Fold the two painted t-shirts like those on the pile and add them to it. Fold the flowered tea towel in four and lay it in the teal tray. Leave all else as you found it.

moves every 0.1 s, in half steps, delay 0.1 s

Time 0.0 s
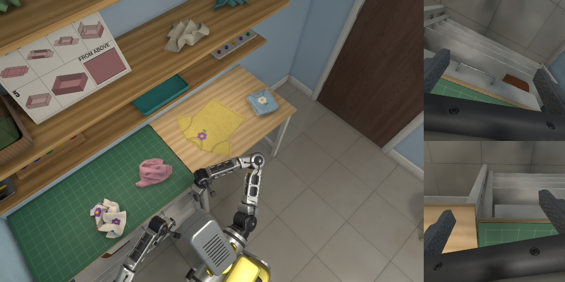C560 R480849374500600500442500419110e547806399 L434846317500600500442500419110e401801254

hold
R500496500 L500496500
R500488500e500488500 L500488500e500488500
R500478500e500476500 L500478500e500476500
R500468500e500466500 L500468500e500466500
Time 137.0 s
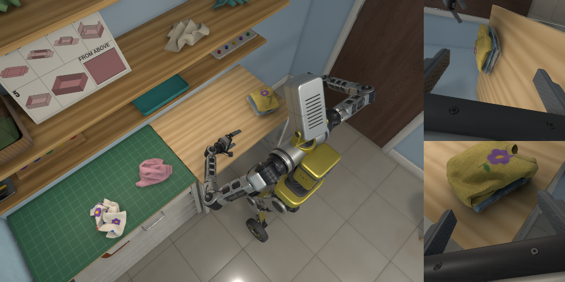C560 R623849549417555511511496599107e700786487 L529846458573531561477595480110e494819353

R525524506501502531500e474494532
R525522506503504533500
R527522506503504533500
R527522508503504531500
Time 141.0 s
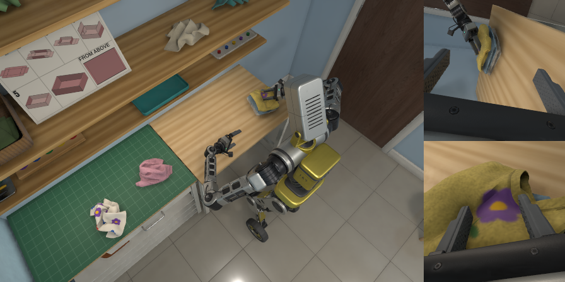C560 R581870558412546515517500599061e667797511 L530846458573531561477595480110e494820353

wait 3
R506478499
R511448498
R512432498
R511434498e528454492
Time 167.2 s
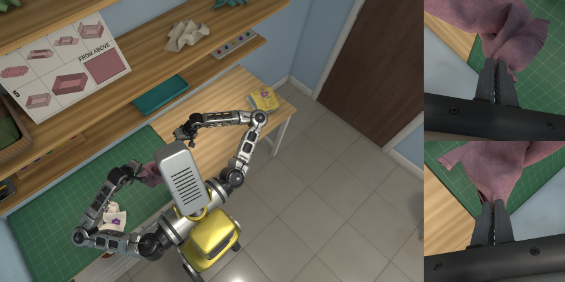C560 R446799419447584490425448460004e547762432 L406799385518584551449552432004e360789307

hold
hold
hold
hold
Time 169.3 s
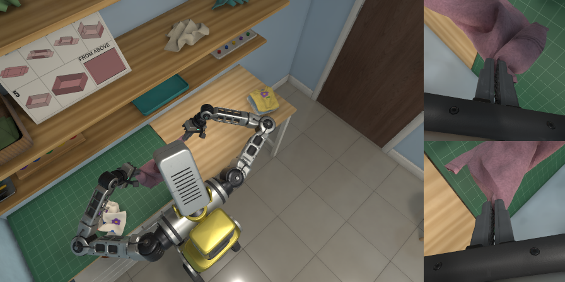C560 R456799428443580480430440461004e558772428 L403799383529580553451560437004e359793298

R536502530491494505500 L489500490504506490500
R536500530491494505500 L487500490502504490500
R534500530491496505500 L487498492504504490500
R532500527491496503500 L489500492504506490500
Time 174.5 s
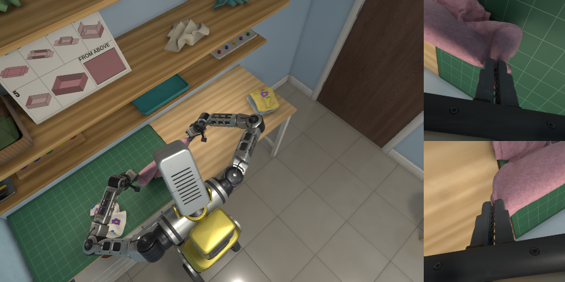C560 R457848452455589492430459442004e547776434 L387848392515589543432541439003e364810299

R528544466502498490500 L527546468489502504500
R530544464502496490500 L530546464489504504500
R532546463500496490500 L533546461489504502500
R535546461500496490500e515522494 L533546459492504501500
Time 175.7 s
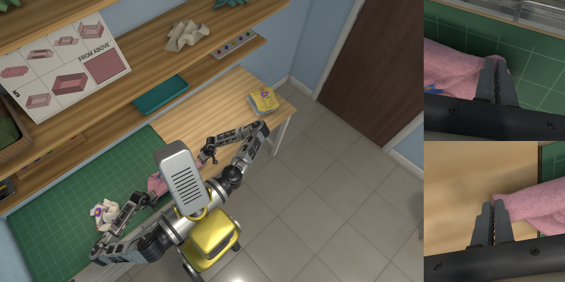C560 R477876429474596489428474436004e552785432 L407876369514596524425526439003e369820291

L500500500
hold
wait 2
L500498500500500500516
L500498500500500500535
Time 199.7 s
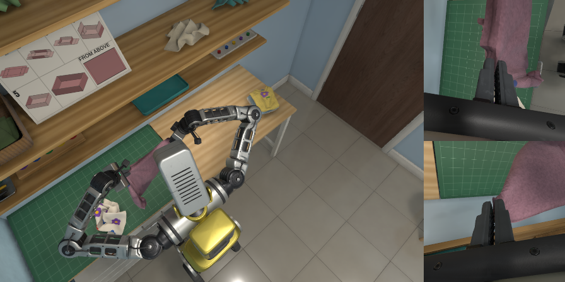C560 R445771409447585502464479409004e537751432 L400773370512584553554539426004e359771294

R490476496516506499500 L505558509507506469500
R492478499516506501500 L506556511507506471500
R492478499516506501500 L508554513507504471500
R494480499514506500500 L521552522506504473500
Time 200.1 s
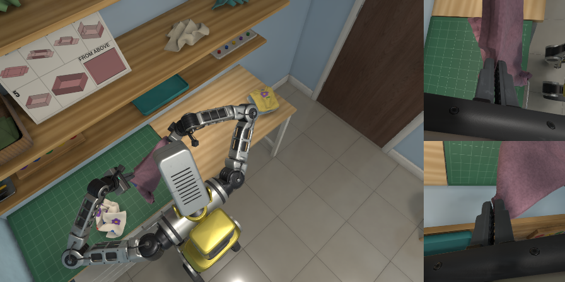C560 R444766408448584513461489409004e533745430 L401785372530577556559531425004e358783285

R496484499512504498500 L535548532508504475500
R496486501511504498500 L542546539508502477500
R496486501511506498500 L542544541508502477500
R496486501510506500500 L540544539510504477500
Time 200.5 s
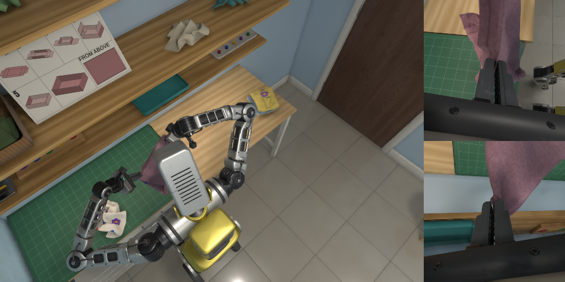C560 R442762408449583524457500410004e530741428 L408797379548565559563522425004e359793284

R496486501510504500500 L540544539510504477500
R498486502510504500500 L542544539508502477500
R496486499510504500500 L539542537507502479540
R498490500506504499500 L523526522506500487540
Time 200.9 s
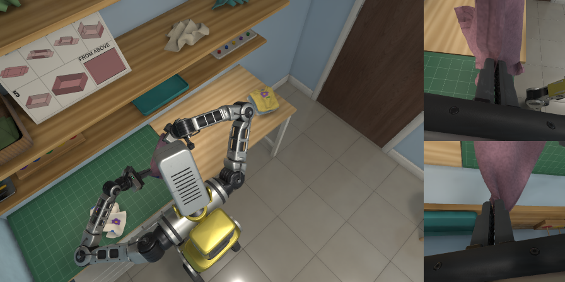C560 R441759408451581532454507412004e527737426 L417807387560551562564516425003e361803289

L507510505503500494540
L500500500500500500540
L500498500498500500536
L500500500
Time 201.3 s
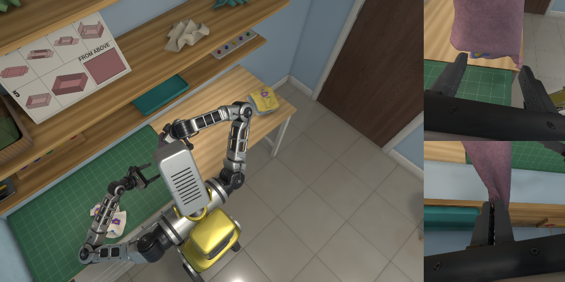C560 R441758408452580535452510413004e526736425 L420810390563546563565514425082e362807291

L500500500500500500500
hold
hold
hold
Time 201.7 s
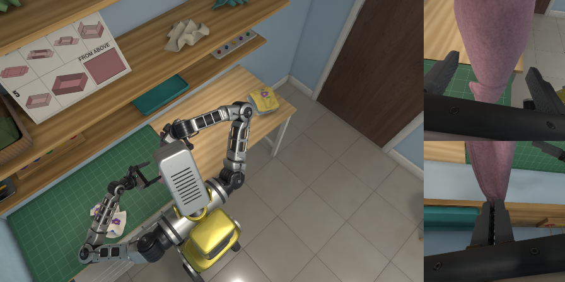C560 R441758408452580535452509413004e526736425 L420810390563546563565514425088e362807291

hold
hold
hold
hold
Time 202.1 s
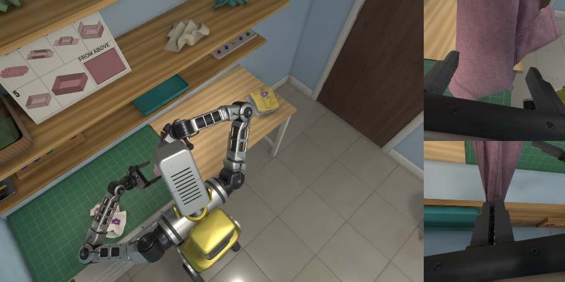C560 R441758408452580535452509413004e526736425 L420810390563546563564514425088e362807291

hold
hold
hold
hold
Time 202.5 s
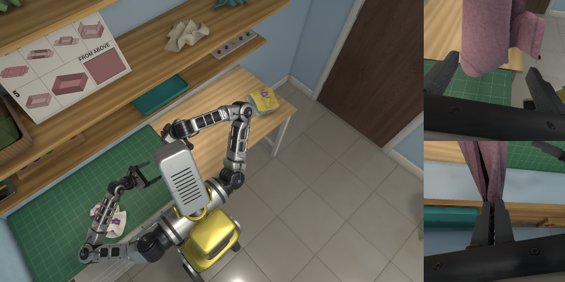C560 R441758408452580535452509413004e526736425 L420810390563546563564514425088e362807291

hold
hold
hold
hold
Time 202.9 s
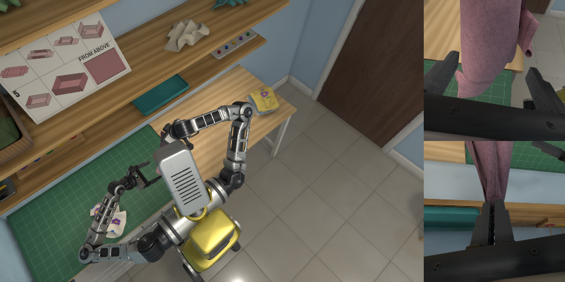C560 R441758408452580535452509413004e526736425 L420810390563546563564514425088e362807291

hold
hold
hold
hold
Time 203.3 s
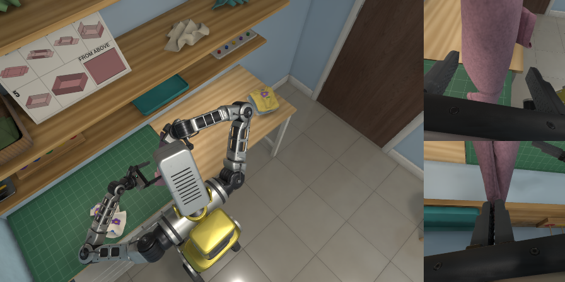C560 R441758408452580535452509413004e526736425 L420810390563546563564514425088e362807291

hold
hold
hold
hold
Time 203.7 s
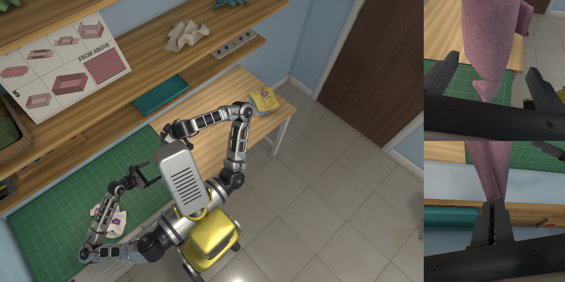C560 R441758408452580535452509413004e526736425 L420810390563546563564514425088e362807291

hold
hold
hold
hold
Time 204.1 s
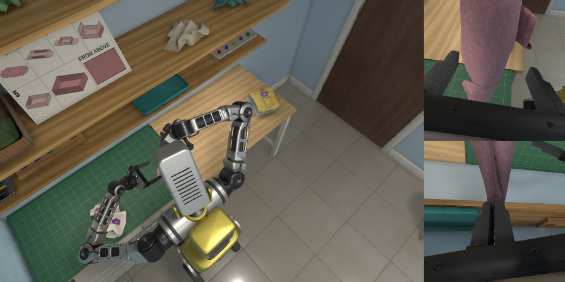C560 R441758408452580535452509413004e526736425 L420810390563546563564514425088e362807291

hold
hold
hold
hold
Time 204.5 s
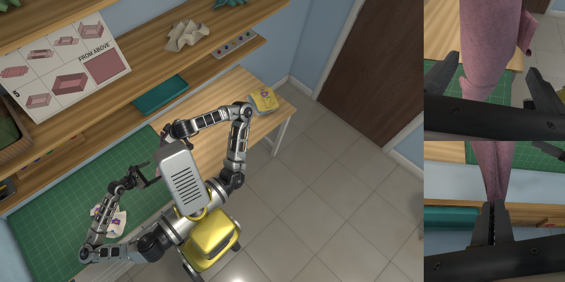C560 R441758408452580535452509413004e526736425 L420810390563546563564514425088e362807291

hold
hold
hold
hold
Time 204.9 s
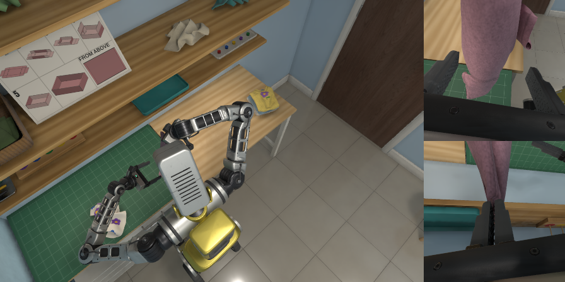C560 R441758408452580535452509413004e526736425 L420810390563546563564514425088e362807291

hold
hold
hold
hold
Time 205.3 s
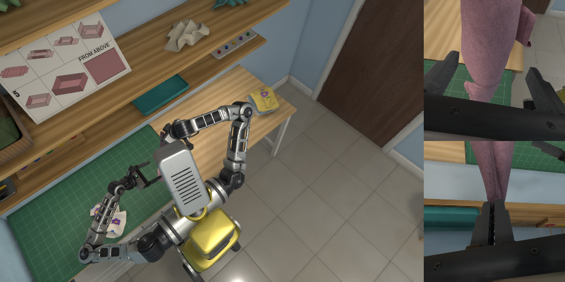C560 R441758408452580535452509413004e526736425 L420810390563546563564514425088e362807291

hold
hold
hold
hold
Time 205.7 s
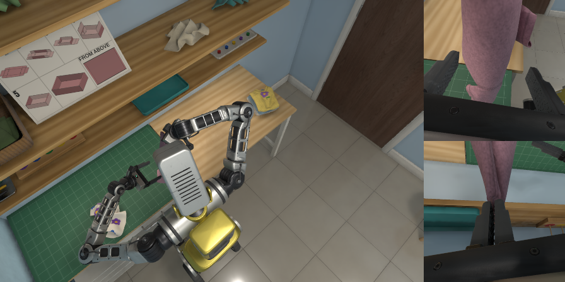C560 R441758408452580535452509413004e526736425 L420810390563546563564514425088e362807291

hold
hold
hold
hold
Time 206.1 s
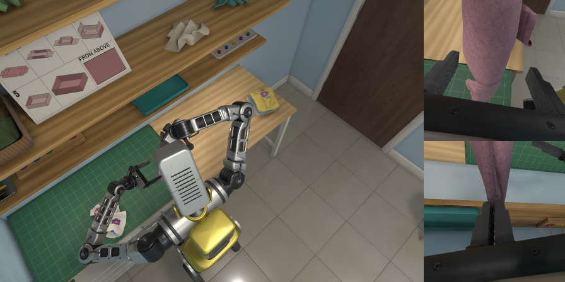C560 R441758408452580535452509413004e526736425 L420810390563546563564514425088e362807291

hold
hold
hold
hold
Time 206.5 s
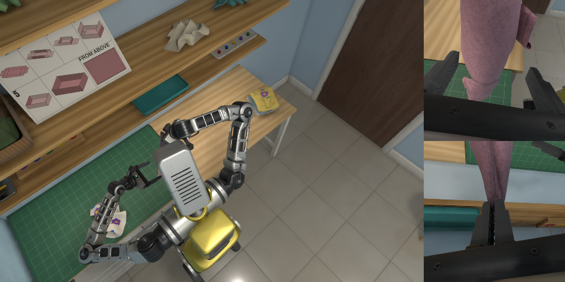C560 R441758408452580535452509413004e526736425 L420810390563546563564514425088e362807291

hold
hold
hold
hold
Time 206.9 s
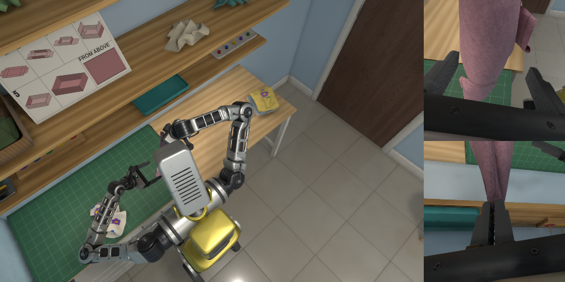C560 R441758408452580535452509413004e526736425 L420810390563546563564514425088e362807291

hold
hold
hold
hold
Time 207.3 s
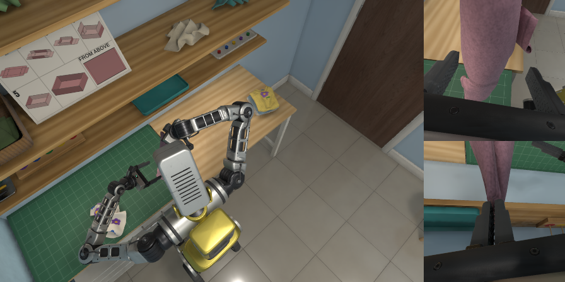C560 R441758408452580535452509413004e526736425 L420810390563546563564514425088e362807291

hold
hold
hold
hold
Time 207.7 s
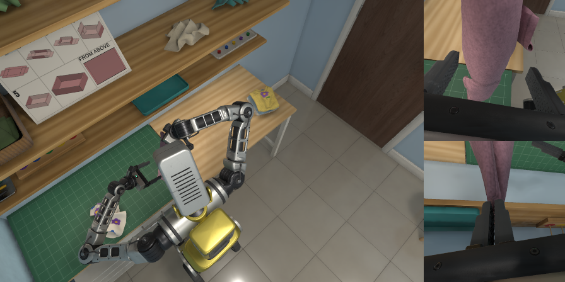C560 R441758408452580535452509413004e526736425 L420810390563546563564514425088e362807291

hold
hold
hold
hold
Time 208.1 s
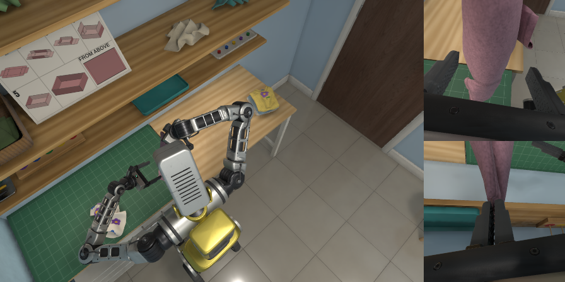C560 R441758408452580535452509413004e526736425 L420810390563546563564514425088e362807291

hold
hold
hold
hold
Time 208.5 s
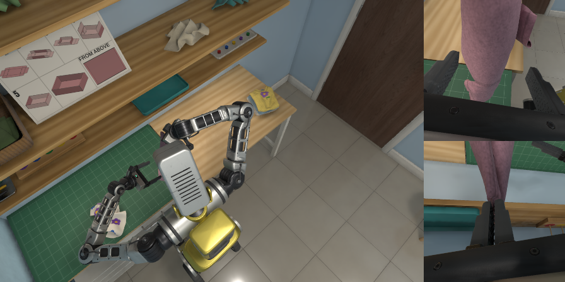C560 R441758408452580535452509413004e526736425 L420810390563546563564514425088e362807291

hold
hold
hold
hold
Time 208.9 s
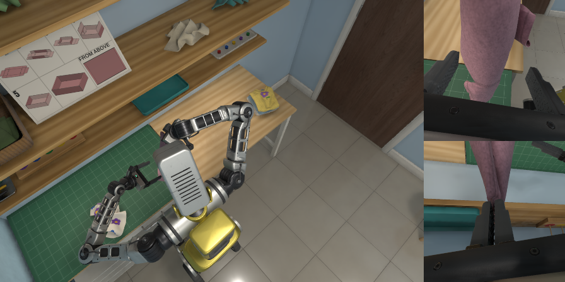C560 R441758408452580535452509413004e526736425 L420810390563546563564514425088e362807291

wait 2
B498500500
B489500500
B474500500
B459500500
B452500500
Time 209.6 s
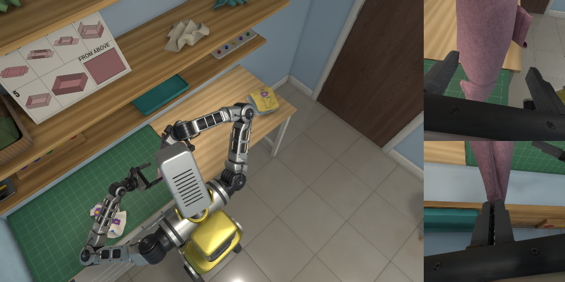C560 R444758405452580535452509413004e530736421 L423810387563546562564513425088e366807287

B455500500
B466500500
B483500500
hold
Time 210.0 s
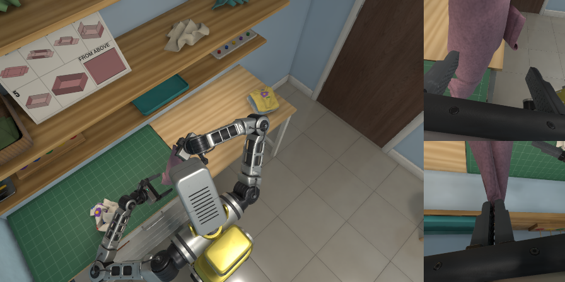C560 R457757390451580535452509413004e542736407 L436810372563546563564514425088e378807273

hold
hold
hold
hold
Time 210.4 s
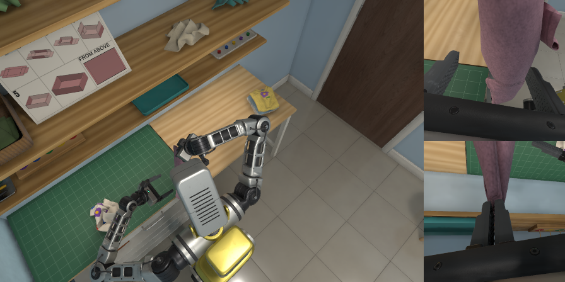C560 R457758390452580535452509413004e543736407 L436810372563546563565514425088e379807272

hold
hold
hold
hold
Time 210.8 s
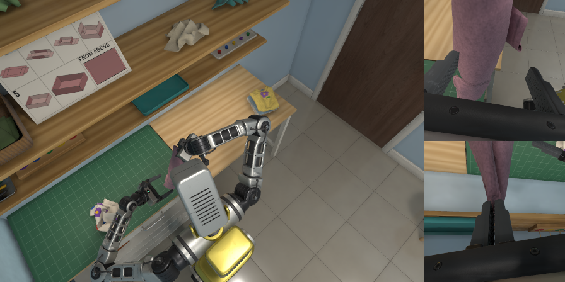C560 R457758390452580535452509413004e543736407 L436810372563546563564514425088e379807272

hold
hold
hold
hold
